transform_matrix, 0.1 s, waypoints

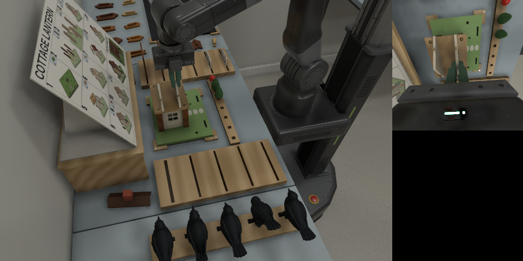R 504 43 161, 0 0 -100, -100 -2 0, 5. Base. Camera 569 724 763, -11 -62 -77, -98 20 -2
matrix: 0.019 -1.000 0.001 0.504 -1.000 -0.019 0.000 0.043 0.000 -0.001 -1.000 0.161; gripper: 0.005
base: 0.000 0.000 0.000

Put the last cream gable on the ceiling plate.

matrix: 0.019 -1.000 0.005 0.504 -1.000 -0.019 -0.001 0.043 0.001 -0.005 -1.000 0.156; gripper: 0.000
base: 0.000 0.000 -0.001
